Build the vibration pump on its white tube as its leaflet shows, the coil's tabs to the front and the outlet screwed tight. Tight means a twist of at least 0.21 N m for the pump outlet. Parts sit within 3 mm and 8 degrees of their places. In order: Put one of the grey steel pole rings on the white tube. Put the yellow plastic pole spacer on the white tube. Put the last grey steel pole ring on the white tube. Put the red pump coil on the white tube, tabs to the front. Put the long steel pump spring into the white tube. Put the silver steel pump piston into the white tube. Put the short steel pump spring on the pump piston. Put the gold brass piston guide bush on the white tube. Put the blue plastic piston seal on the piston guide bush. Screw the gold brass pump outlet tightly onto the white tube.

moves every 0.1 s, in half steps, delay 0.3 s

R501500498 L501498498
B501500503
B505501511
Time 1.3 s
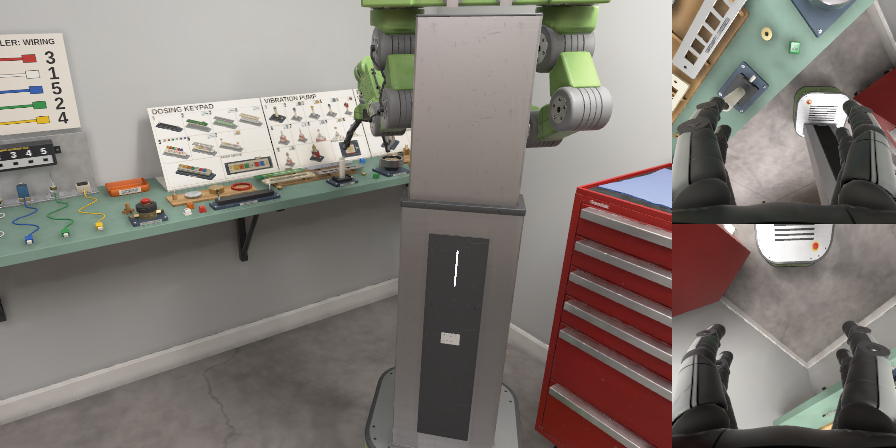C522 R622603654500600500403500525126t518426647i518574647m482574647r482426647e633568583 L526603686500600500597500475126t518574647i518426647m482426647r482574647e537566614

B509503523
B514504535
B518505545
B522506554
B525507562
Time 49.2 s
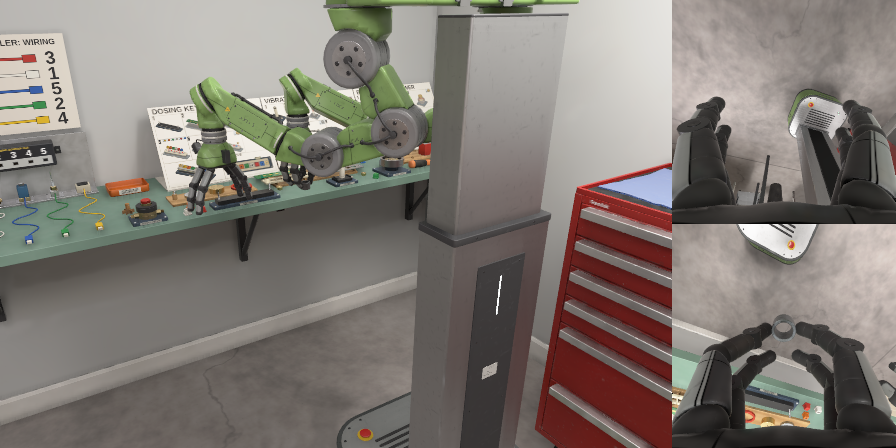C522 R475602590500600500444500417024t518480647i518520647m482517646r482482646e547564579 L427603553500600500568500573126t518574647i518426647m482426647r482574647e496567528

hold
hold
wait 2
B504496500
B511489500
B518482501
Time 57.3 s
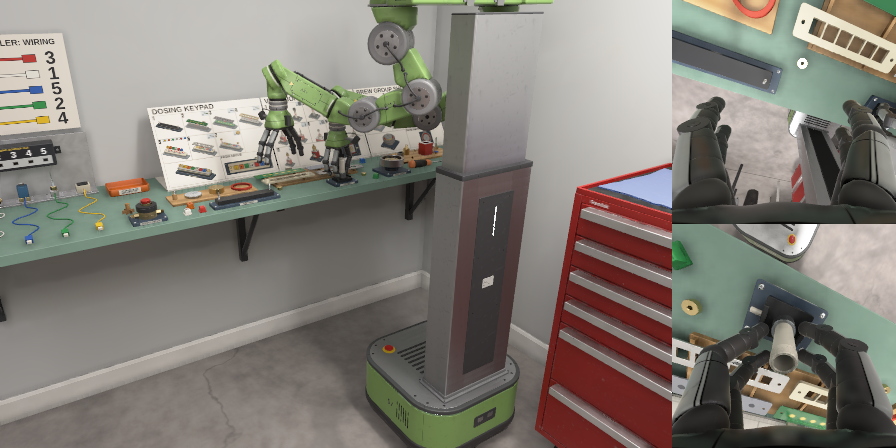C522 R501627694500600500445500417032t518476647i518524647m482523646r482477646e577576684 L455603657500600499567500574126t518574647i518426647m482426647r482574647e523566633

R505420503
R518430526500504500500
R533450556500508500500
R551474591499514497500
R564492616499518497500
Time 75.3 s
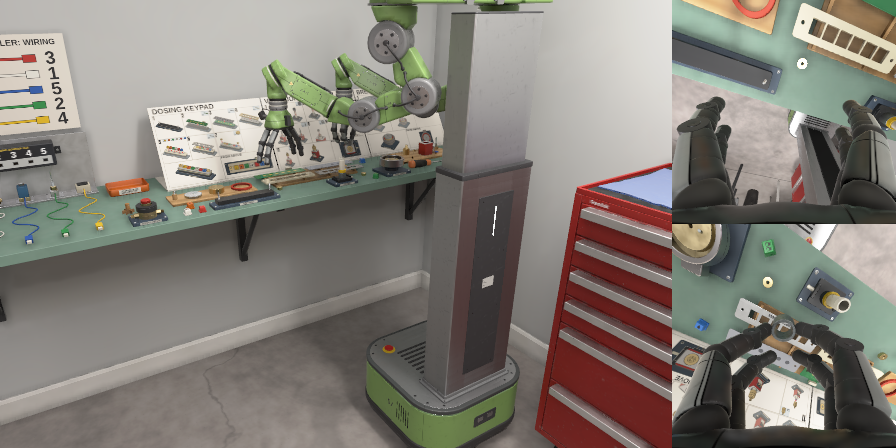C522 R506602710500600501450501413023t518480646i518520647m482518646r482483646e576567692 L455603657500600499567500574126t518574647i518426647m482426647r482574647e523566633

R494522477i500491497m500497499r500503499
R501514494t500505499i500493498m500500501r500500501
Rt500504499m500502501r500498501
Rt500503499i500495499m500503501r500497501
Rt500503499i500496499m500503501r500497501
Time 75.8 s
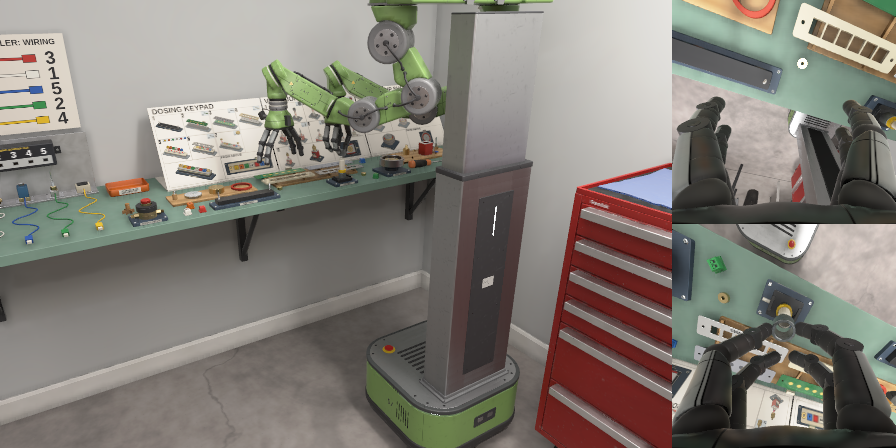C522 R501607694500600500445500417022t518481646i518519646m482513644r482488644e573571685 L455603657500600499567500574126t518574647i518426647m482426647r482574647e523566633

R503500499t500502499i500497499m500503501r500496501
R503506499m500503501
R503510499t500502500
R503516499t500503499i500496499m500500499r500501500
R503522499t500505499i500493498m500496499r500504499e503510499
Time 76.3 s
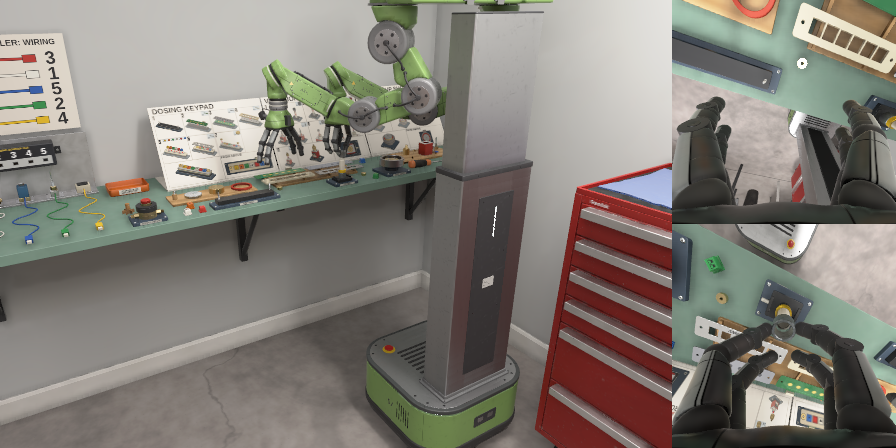C522 R501608694500600500445500417023t518480646i518520647m482516646r482484646e573571685 L455603657500600500567500574126t518574647i518426647m482426647r482574647e523566633

R503534499m500497499r500503499e507512499
R503542499
R503536499t500503499i500495499m500501500r500499500
R503522499t500502499i500497499
R503510499t500501500i500499500r500499500
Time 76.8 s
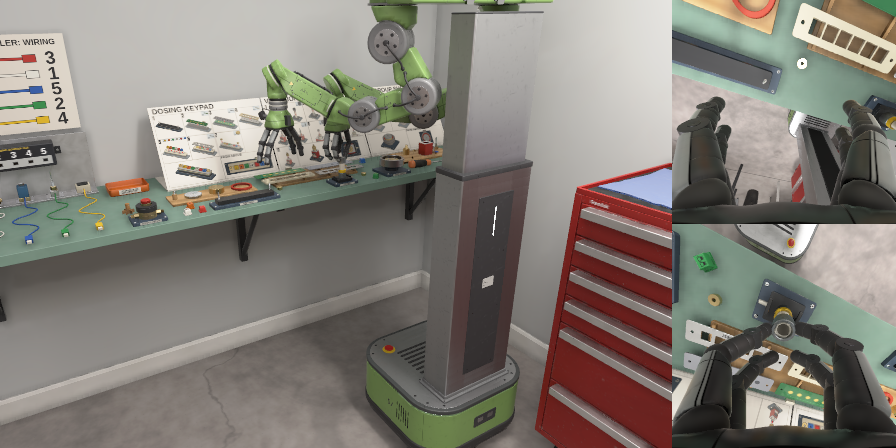C522 R501616694500600500445500416022t518481647i518519647m482515645r482486645e574575684 L455603657500600499567500574126t518574647i518426647m482426647r482574647e523566633

R503502499t500499500i500501500
Ri500501500m500501500r500499500
Rt500498500i500502500m500502500r500498500
Rt500498500i500503500m500503500r500497500
Rt500496500i500504500m500504500r500496500
Rm500505501r500494501
Rm500505501r500494501
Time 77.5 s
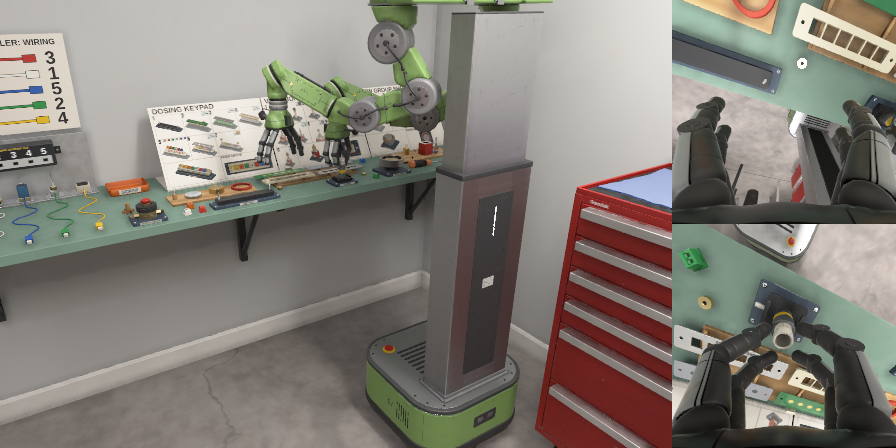C522 R501619694500600500445500417027t518479647i518521647m482517645r482484645e575577684 L455603657500600499567500574126t518574647i518426647m482426647r482574647e523566633

Rm500504501
Rr500497501
hold
hold
R503478499m500501500
R505456503500502500500
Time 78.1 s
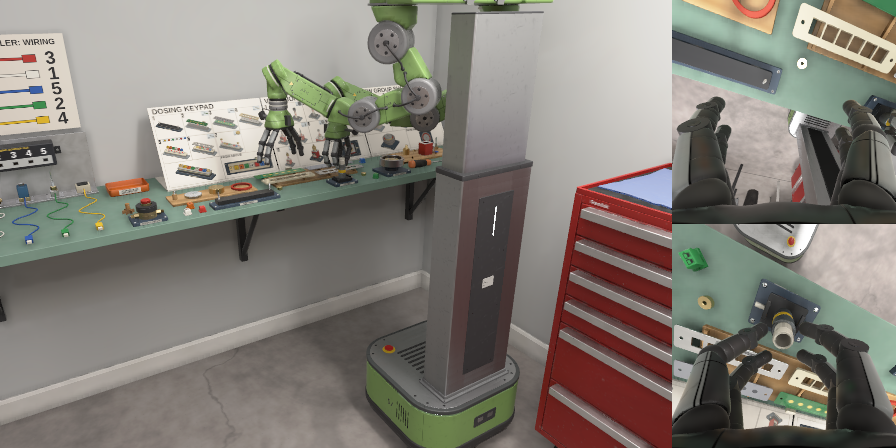C522 R501619694500600500445500417034t518475647i518525647m482523646r482476646e575577684 L455603657500600499567500574126t518574647i518426647m482426647r482574647e523566633

R512444516
R524444536500504500500t500498500i500502500m500503500r500497500
R545462572500506500500t500492500i500508500m500508500r500492500
R564486605501508498500t500490500i500510500m500510500r500490500
R573498621501510498500
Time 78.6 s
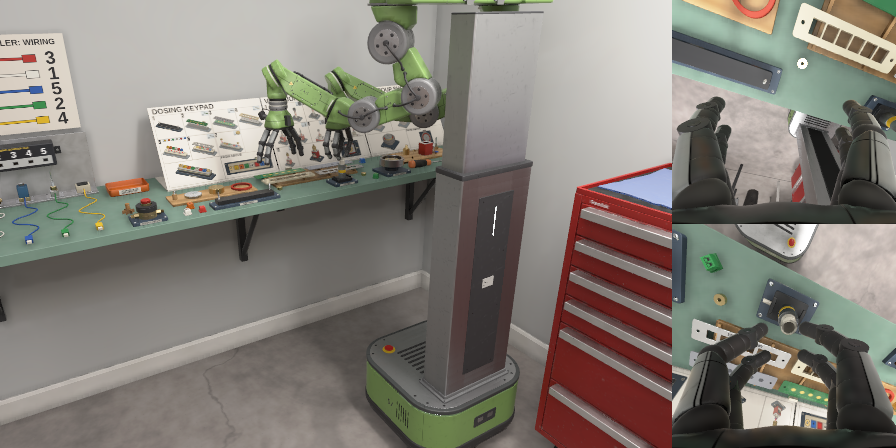C522 R502610697499600500444500417034t518475647i518525647m482524646r482476647e574574685 L455603657500600500567500574126t518574647i518426647m482426647r482574647e523566633

R576500625500510500500
R576500625501510498500
R576500625501510498500
R577500623501510498500
R580500621501512498500
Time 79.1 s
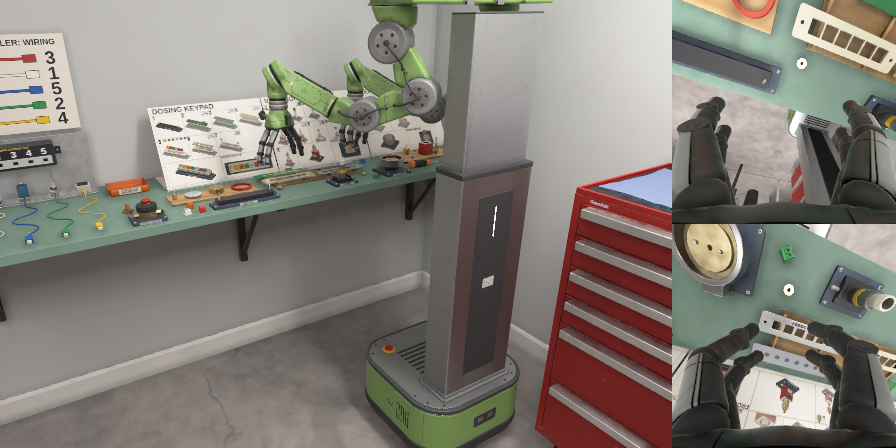C522 R519607726499600500437499422053t518465647i518535647m482534646r482466647e584572695 L455603657500600499567500574126t518574647i518426647m482426647r482574647e523566633

R584500618501512498500
R590500615503510499500
R599500608503510499500
R606500598503512499500
R619502578500512500500
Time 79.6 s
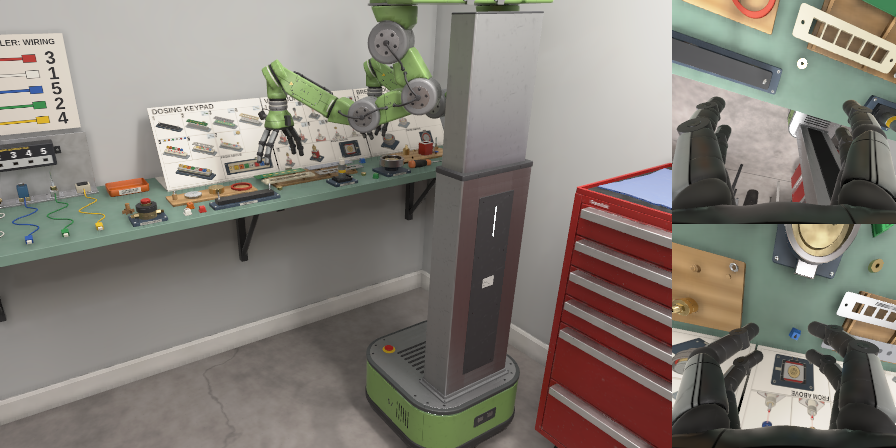C522 R542607762500600499429499429054t518465647i518535647m482534646r482466647e593570710 L455603657500600500567500574126t518574647i518426647m482426647r482574647e523566633

R630504559501512498500
R635506532503510499500
R633508510503510499500
R612520499501508498500
R585530498499506497500
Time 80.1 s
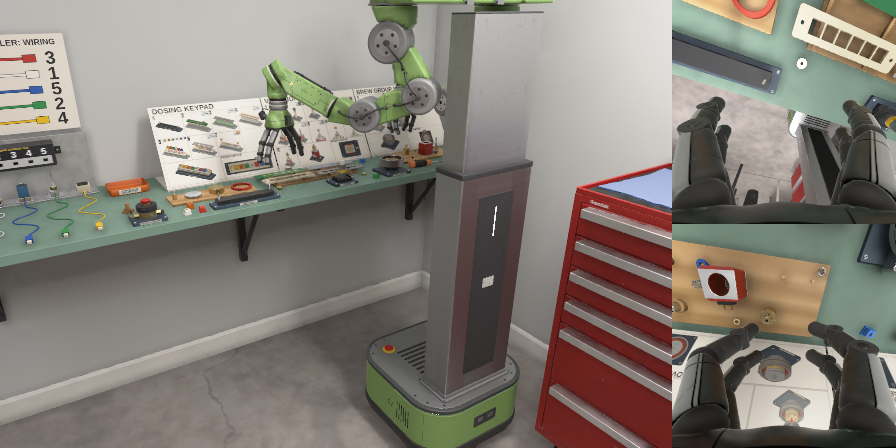C522 R570608781500600500423499437054t518465647i518535647m482534646r482466647e603570717 L455603657500600499567500574126t518574647i518426647m482426647r482574647e523566633

R548534499
R521532500501502498500
R507518499
hold
hold
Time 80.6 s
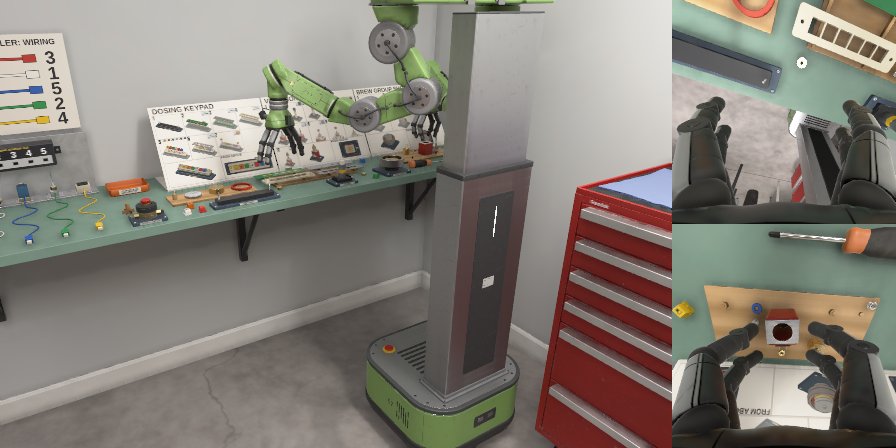C522 R593615782500600500419500441054t518465647i518535647m482534646r482465647e614575712 L455603657500600499567500574126t518574647i518426647m482426647r482574647e523566633

Re502452492
hold
hold
hold
R499498497
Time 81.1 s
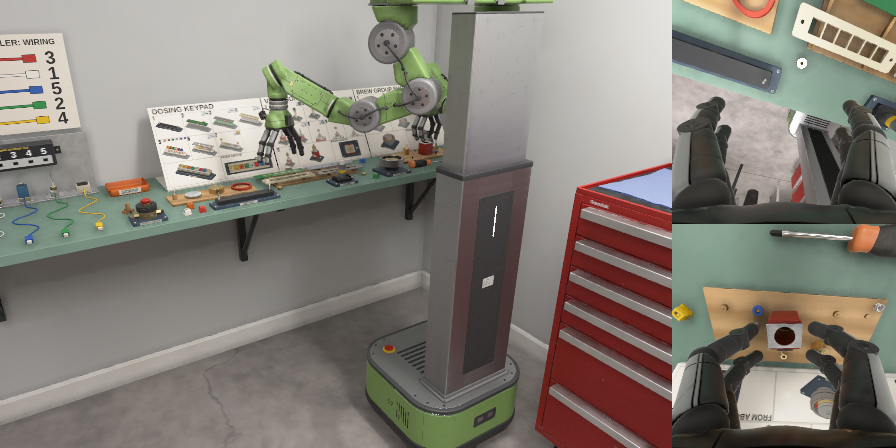C522 R594616782500600500419500441054t518465647i518535647m482534646r482466647e615577711 L455603657500600499567500574126t518574647i518426647m482426647r482574647e523566633

R499498497
Re502452492
Re504452493
Re504452493
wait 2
R503508499
R503518499
R503526499
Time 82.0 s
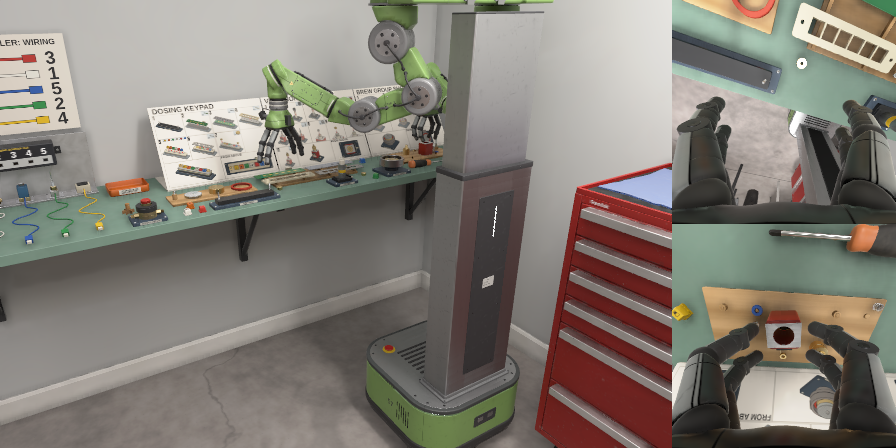C522 R593616782500600500419500441054t518465647i518535647m482534646r482466647e615577711 L455603657500600499567500574126t518574647i518426647m482426647r482574647e523566633

R501528498
R501524498
R501516498t500503500i500497500m500497500r500503500
Rt500505500i500495500m500495500r500505500
R501500498t500505500i500495500r500505500
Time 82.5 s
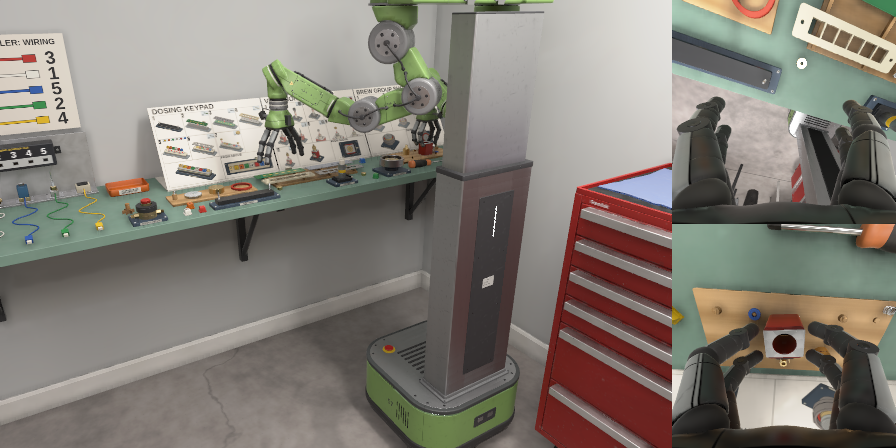C522 R594622782500600500419500441054t518465647i518535647m482534646r482466647e615580711 L455603657500600499567500574126t518574647i518426647m482426647r482574647e523566633

Rt500506500i500494500m500495500r500505500
Rt500503499i500496499r500504499
Rt500509497i500487496m500488497r500512497
Rt500515495i500478493m500478493r500522493
Rt500519494i500473491m500473491r500527491
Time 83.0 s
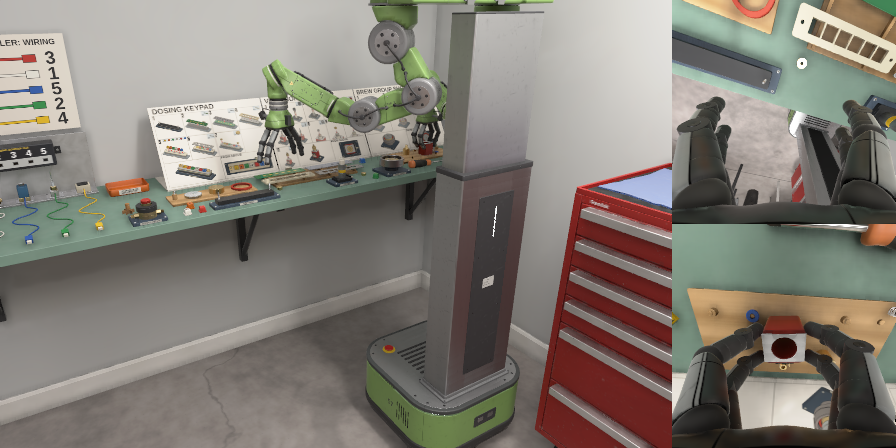C522 R593624782500600500419500441042t518471647i518529647m482529647r482471646e615581710 L455603657500600499567500574126t518574647i518426647m482426647r482574647e523566633

Rr500526491
R503488499
R501476498t500517495i500475492m500476492r500524492
R501452498t500516495i500476492m500477492r500523492
R499430497500498500500
R497412494500490500500i500477493m500478493r500522493
R491408488500476500500t500515496
R479434480498456499500
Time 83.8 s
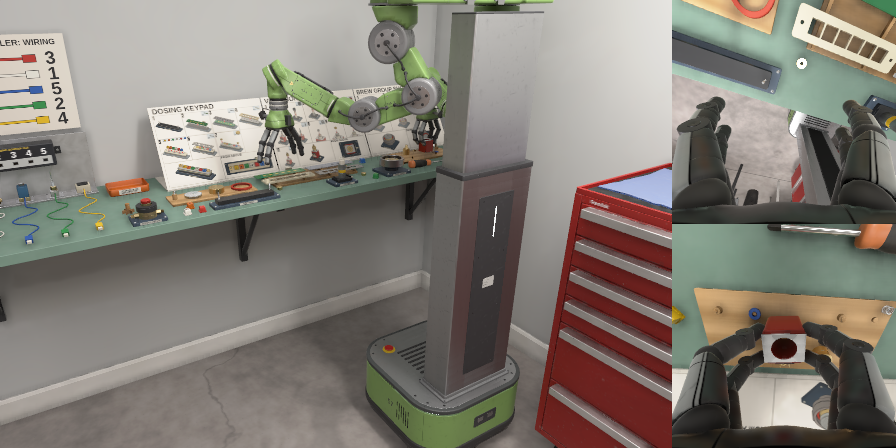C522 R594617782500600501419500441039t518473646i518528646m482528646r482472646e615576711 L455603657500600499567500574126t518574647i518426647m482426647r482574647e523566633

R470466472498438499500
R467488469500428500500
R469494470499428502500
R469498470497430501500i500479494m500479494r500521494
R468498471500428500500
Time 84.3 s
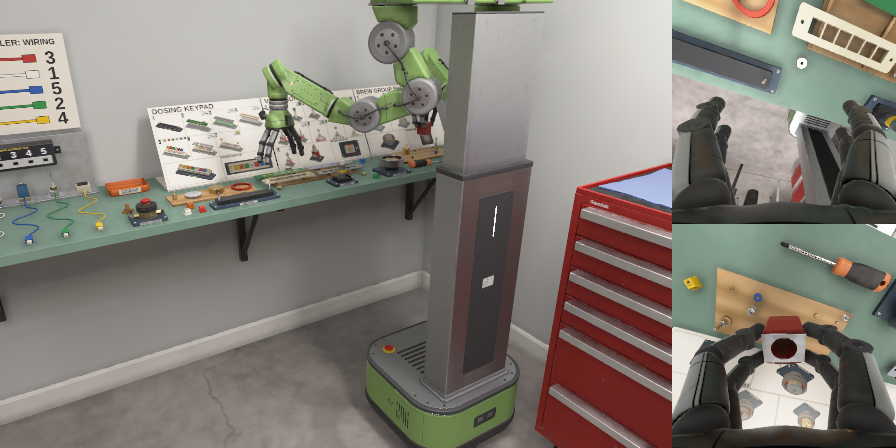C522 R588601777500600501447501415039t518472646i518528646m482528646r482472646e613565708 L455603657500600499567500574126t518574647i518426647m482426647r482574647e523566633

R469498470500428500500
R467496469500430500500t500514496i500479494m500480494r500520494
R469496470499434502500t500513496i500480494r500519494
R471496473499438502500m500481494
R480498478500452500500
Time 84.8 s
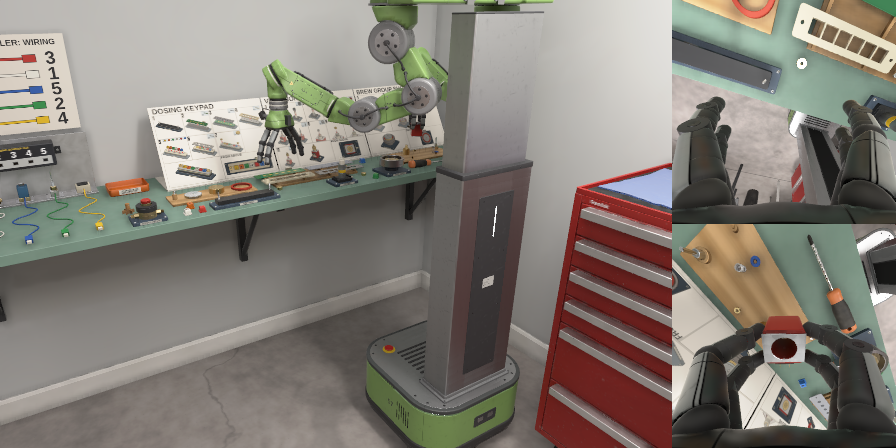C522 R580601770500600500506500400039t518473646i518528646m482528646r482472646e612563704 L455603657500600499567500574126t518574647i518426647m482426647r482574647e523566633

R487498486500468500500e496508495
R495498493499484502500
hold
hold
hold
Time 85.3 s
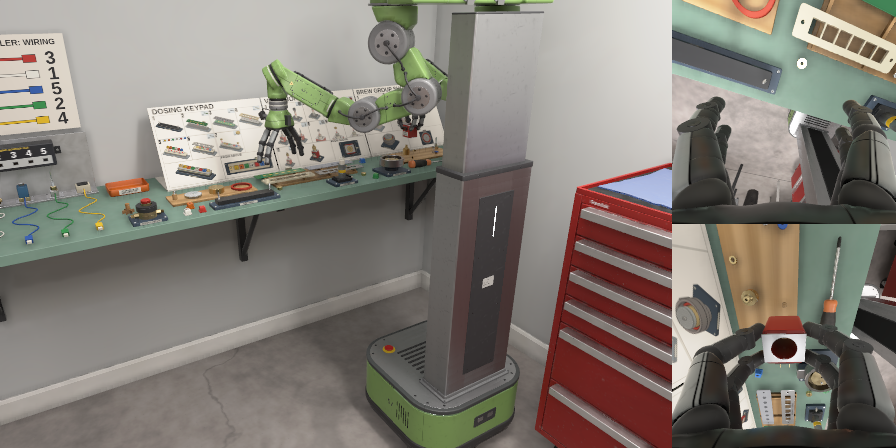C522 R573601764500600500553500415039t518473646i518528646m482528646r482472646e611562701 L455603657500600499567500574126t518574647i518426647m482426647r482574647e523566633

hold
hold
B500502500
B501507500
B501510500
B500507500
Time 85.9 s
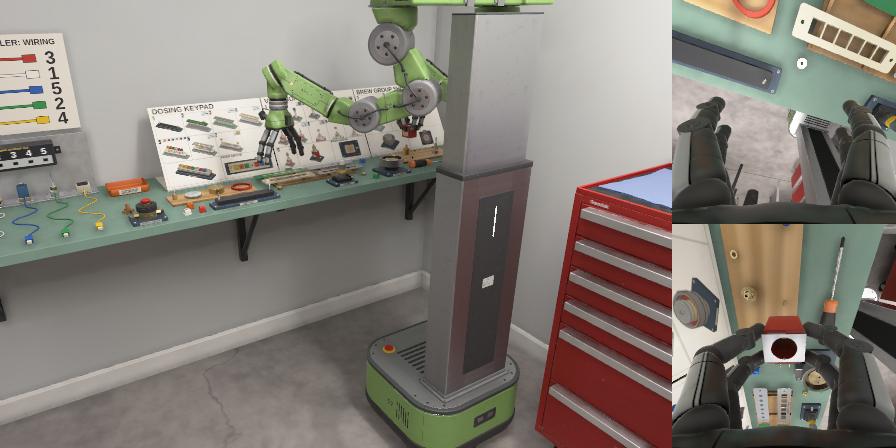C522 R573601764500600499555500416039t518473646i518528646m482528646r482472646e611562701 L455603657500600499567500574126t518574647i518426647m482426647r482574647e523566633

hold
R504496497
R509498500502500501500
hold
hold
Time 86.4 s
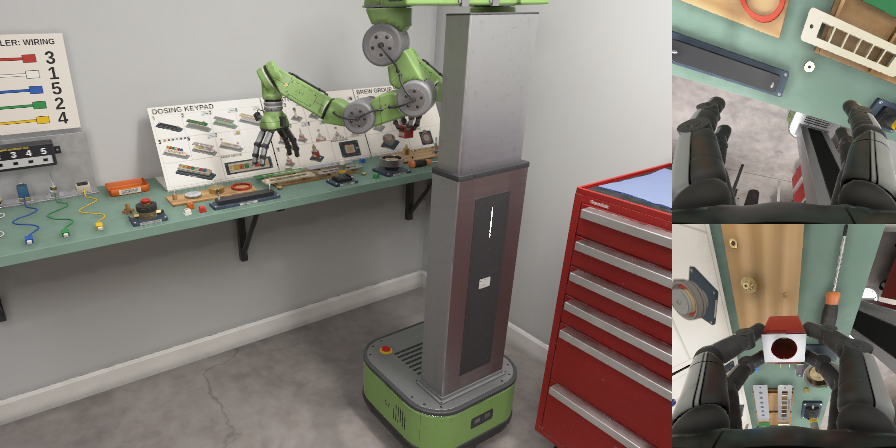C522 R569601762500600500555500416039t518473646i518528646m482528646r482472646e608562699 L451603655501600500567500574126t518574647i518426647m482426647r482574647e520566632

hold
hold
hold
hold
R487494491500490500500
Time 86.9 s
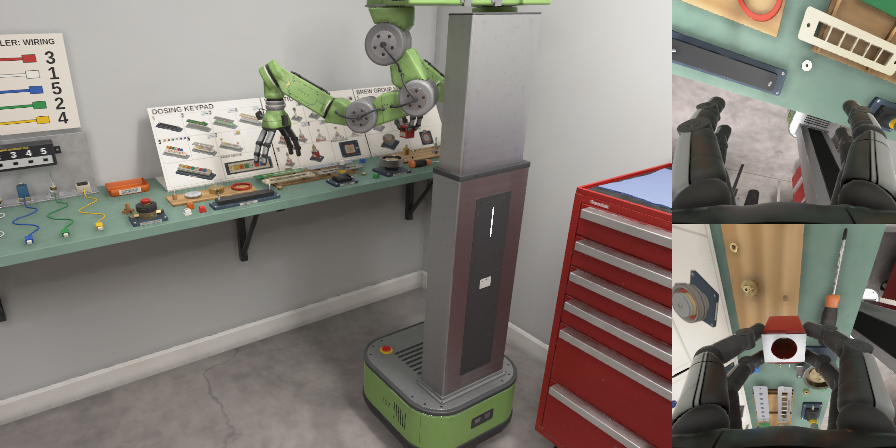C522 R570601762500600500555500416039t518473646i518528646m482528646r482472646e608562699 L452603656500600499567500574126t518574647i518426647m482426647r482574647e521566632

R464490478500480500500
R438486460500466500500e479496493
R416482441500452500500e473496492
R405482428500444500500e468494487
R403484418499442502500e466494486
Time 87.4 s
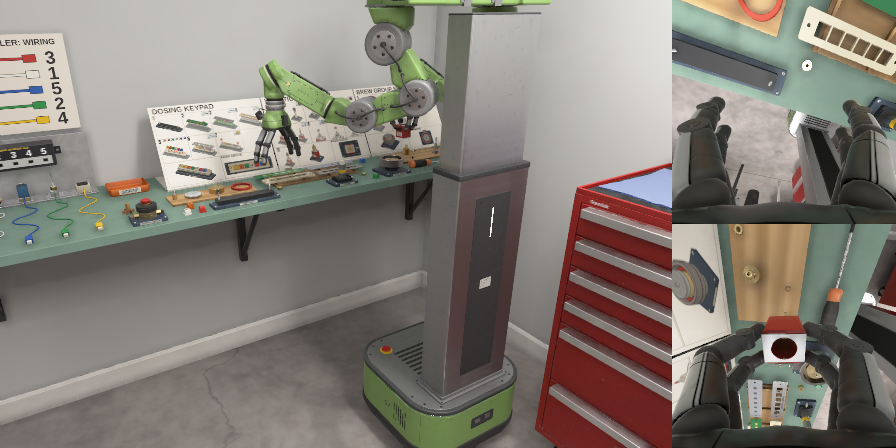C522 R563600758500600500567500426039t518473646i518528646m482528646r482472646e606562698 L452603656500600499567500574126t518574647i518426647m482426647r482574647e521566632

R409488412499440502500
R413490408499440502500
R418492404499442502500
R422494401499444502500
R425496398499444502500
